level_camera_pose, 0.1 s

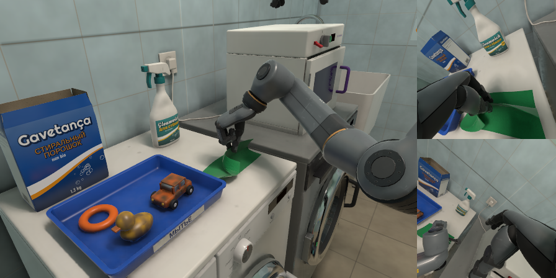R 219 -21 724, 0 100 0, -77 0 63, 96, tips 17 -13 122, 29 106 123, 6 107 125, -18 107 121. L 50 341 667, 1 100 0, 99 -1 -10, 0, tips 14 -39 125, 24 -52 125, 6 -45 64, -14 -43 56. Camera 396, -2 43 90, 100 4 0
R555495431500600500423500563096t500500500i500500500m500500500r500500500 L512585417501600500599499490000t500500500i500500500m500500500r500500500

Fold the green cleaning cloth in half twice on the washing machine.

L511588418508600495599492490000t503486496i499513495
